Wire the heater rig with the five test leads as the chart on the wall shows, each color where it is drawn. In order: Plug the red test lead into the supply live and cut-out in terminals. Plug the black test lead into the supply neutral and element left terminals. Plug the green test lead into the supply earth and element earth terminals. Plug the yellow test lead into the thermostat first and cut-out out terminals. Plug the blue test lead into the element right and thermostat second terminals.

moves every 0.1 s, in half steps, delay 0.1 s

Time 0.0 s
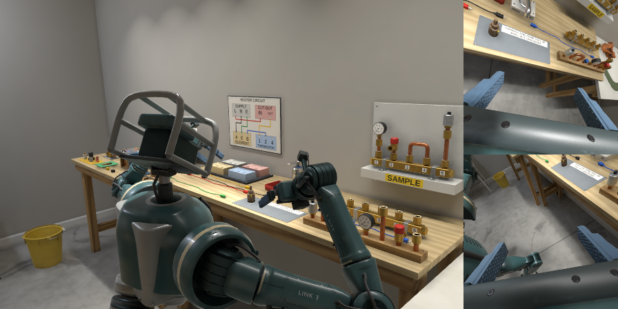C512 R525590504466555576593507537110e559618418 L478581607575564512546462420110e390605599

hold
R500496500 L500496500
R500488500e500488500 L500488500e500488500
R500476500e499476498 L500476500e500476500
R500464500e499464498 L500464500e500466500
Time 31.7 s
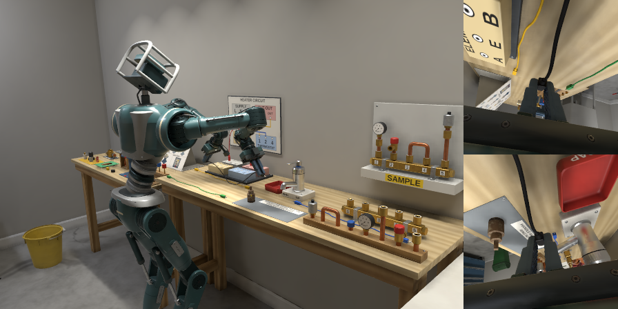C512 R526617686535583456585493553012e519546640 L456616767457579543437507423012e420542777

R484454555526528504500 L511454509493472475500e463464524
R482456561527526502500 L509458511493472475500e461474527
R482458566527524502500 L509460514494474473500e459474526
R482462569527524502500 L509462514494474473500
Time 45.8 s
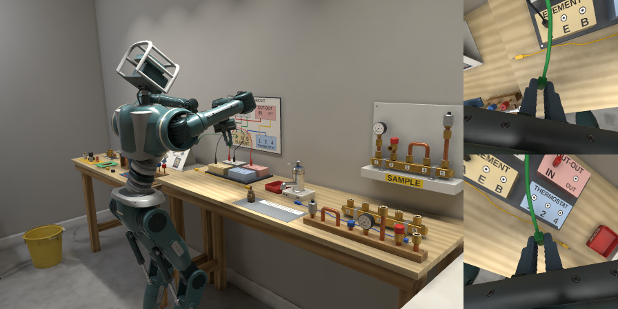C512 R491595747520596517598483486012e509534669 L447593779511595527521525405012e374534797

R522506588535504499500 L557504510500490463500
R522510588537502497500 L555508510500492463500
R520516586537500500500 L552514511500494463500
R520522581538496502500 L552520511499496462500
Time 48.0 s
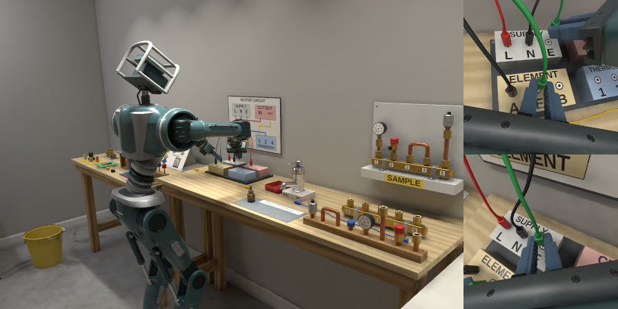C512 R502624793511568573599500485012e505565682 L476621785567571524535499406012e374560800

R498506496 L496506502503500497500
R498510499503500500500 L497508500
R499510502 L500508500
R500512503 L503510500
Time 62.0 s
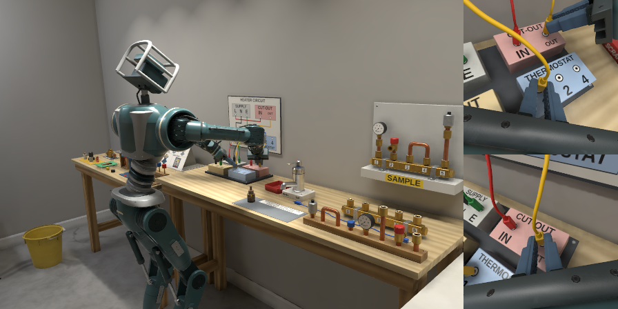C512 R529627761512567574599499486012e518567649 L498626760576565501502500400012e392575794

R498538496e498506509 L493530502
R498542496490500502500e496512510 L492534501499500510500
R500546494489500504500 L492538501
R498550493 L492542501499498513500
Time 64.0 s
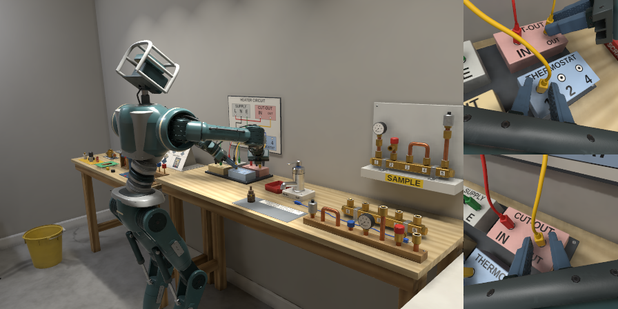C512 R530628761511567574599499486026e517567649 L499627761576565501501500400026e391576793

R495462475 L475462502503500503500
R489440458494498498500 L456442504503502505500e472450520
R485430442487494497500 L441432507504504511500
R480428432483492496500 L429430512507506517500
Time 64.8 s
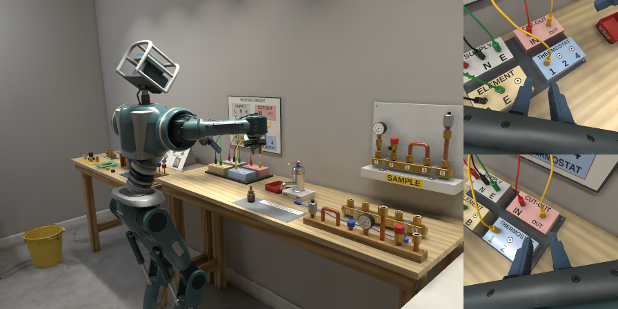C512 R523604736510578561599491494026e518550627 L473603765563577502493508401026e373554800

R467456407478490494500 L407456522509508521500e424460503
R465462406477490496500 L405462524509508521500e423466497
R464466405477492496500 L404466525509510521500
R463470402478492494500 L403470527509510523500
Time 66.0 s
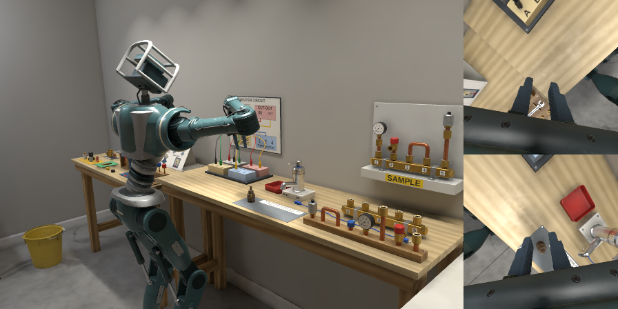C512 R503587682515597518595481523026e508544599 L418587778521597512465519408026e336546794

R498500496 L496500502
L500500500502500501500
hold
hold
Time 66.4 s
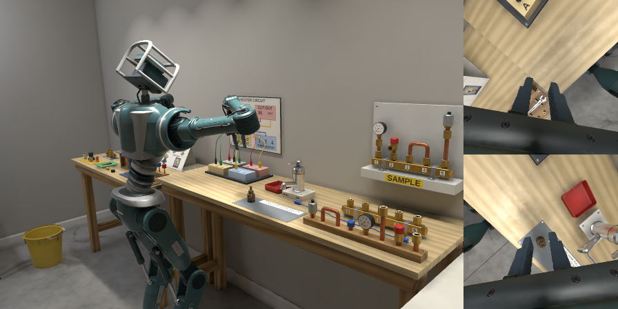C512 R503587681515597517595481524026e508544599 L418587779519597513464519408026e337546794

B500499500
B500497500
L500500500 B500494500
B500492500
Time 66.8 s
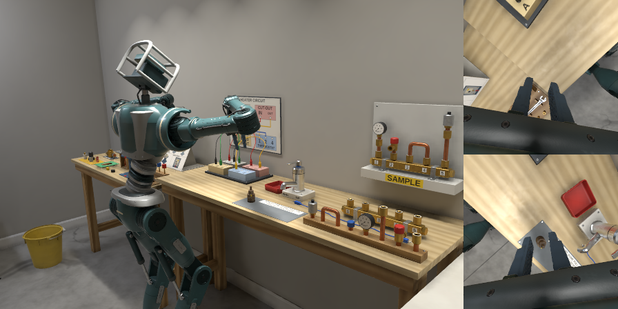C512 R504587680515597516595481524026e509544598 L419587778519597513464519408026e338546794

B500490500
B501488500
B501486500
B500484500
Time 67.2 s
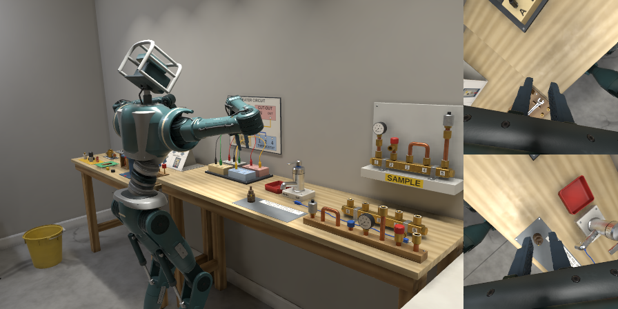C512 R508587677515597516595481524026e512544594 L422587774519597513464519408026e341546790

B500481500
L498500499 B500479500
B501477500
B501476500
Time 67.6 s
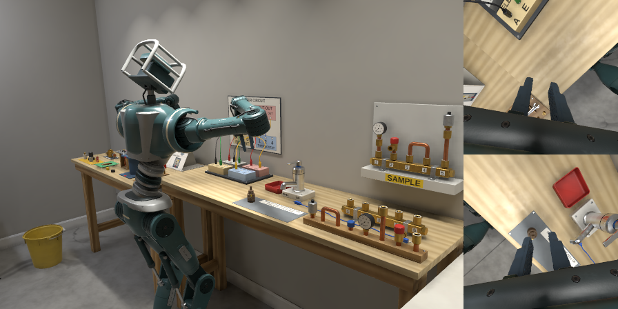C512 R513587670515597517595481524026e518544588 L428587768519597513464519408026e347546783

B501474500
B500472500
B500470499
B501469499
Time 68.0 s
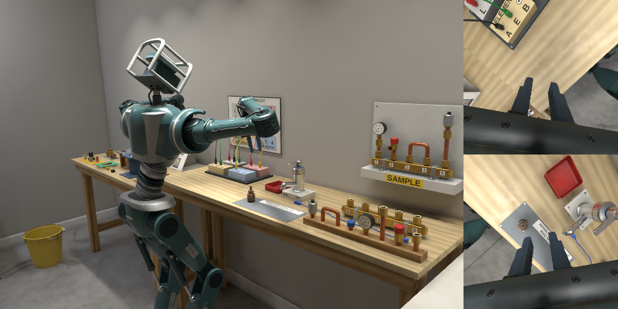C512 R521587661515597516595481524026e526544579 L436587759519597513464519408026e355546775

B501468500
B501467500
B501465500
B501464500
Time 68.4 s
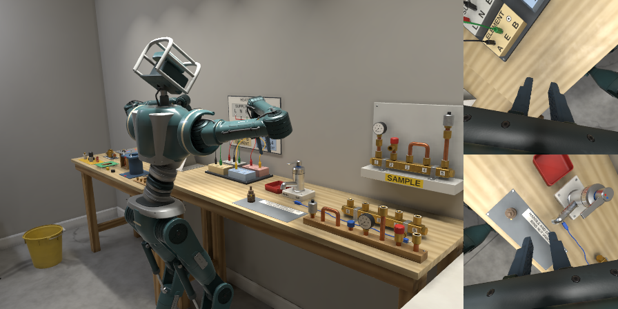C512 R531587651515597516595481524026e536544568 L446587748519597513464519409026e365546764

B501463500
B501462500
B501461500
B500460500
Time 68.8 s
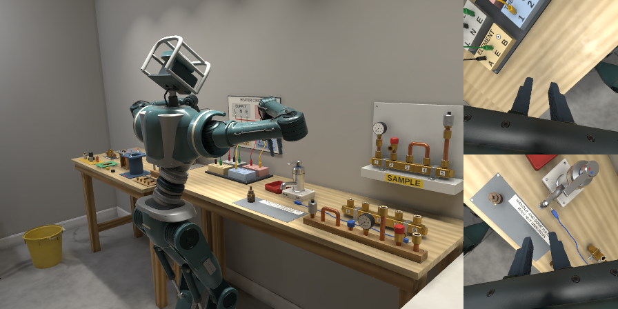C512 R542587639515597516595481524026e547544556 L457587736519597513464519409026e376546752

B500460500
B501459500
B501459499
B501459499
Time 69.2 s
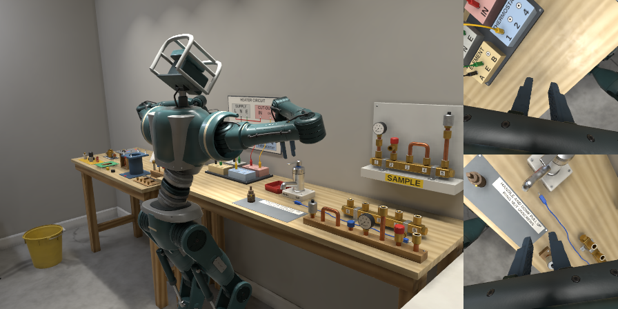C512 R554587626515597516595481524026e559544543 L469587723519597513464519409026e388546739

B501459500
B501459500
B501460500
B501460500
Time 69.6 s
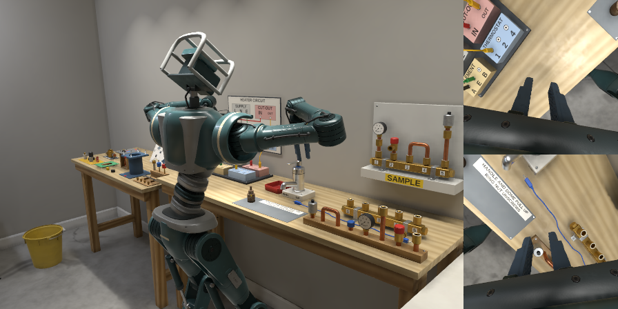C512 R566587613515597517595481524026e571544530 L481587710519597513464519409026e400546726

B501460500
B501461500
B501462500
B501462500
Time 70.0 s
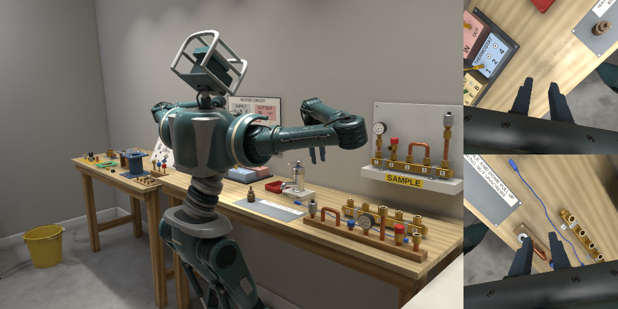C512 R578587600515597517595481524026e582544518 L493587698519597513464519409026e412546714

B501463499
B501465499
B500466500
B500467500
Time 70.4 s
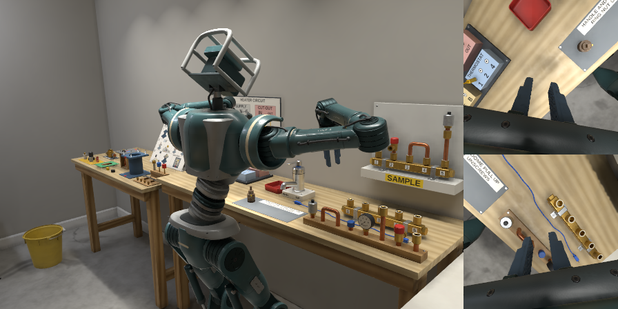C512 R588587589515597516595481523026e593544506 L503587687519597513464519409026e422546703

B501468500
B501470500
B501471500
B500473500
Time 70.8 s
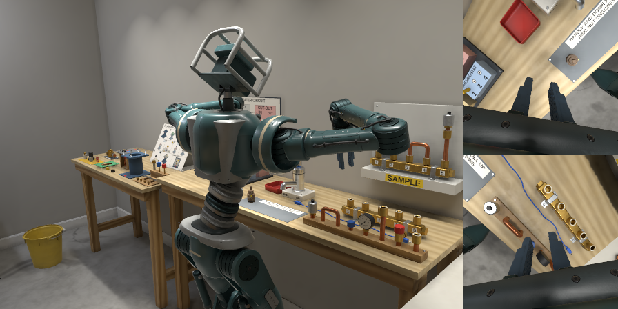C512 R597587579515597516595481523026e602544497 L512587677519597513464519409026e431546693

B500475500
B501477500
B501479500
B501481500
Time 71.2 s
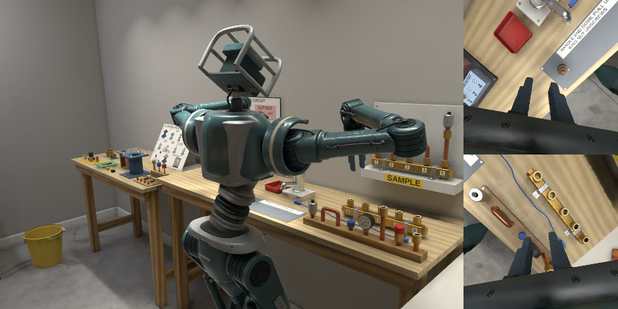C512 R604587572515597516595481523026e609544489 L519587669519597513464519409026e438546685

B500483500
B500485500
B500487500
B500489500
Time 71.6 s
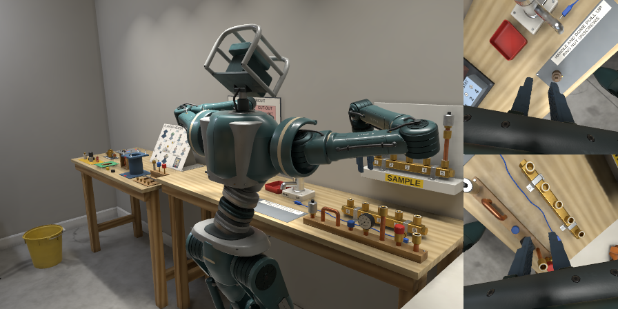C512 R609587567515597517595481523026e613544484 L523587664519597513464519409026e443546681

B500491500
B500493499
B500496499
hold
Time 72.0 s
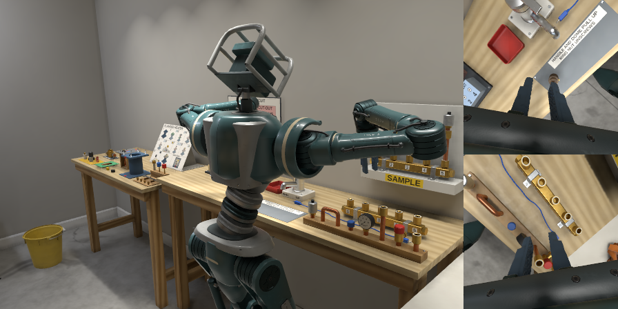C512 R611587564515597516595481523026e615544482 L526587662519597513464519409026e445546678

hold
R505482497496498499500 L512484495502502504500
R515466489491496498500 L529466488503504508500
R524464484484492494500 L544462482508508515500
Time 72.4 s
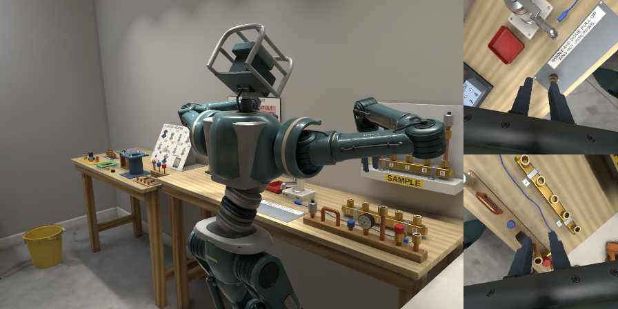C512 R612584563516598514595481525026e615543482 L528584661517598514462519409026e450543680

R527470481475488492500 L551468480513512525500
R531478479469486490500 L554478480515516529500
R534490479468488491500 L554490480515516529500
R534506476468488491500 L552504479516516527500e612460483
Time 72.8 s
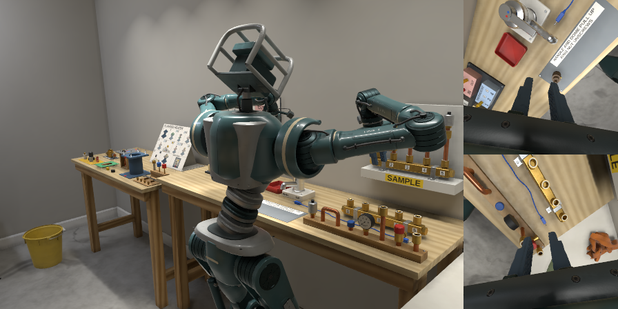C512 R619579559522597496591481538026e617539488 L540579657499597522449519416026e475534681

R532520475468486491500 L551516480516516527500e605452469
R533532473468486488500 L551530480515516529500e602450458
R535542475468486488500e507496516 L550540482515516529500e600456451
R532554478469486490500e506486518 L547552485515516529500e602474448
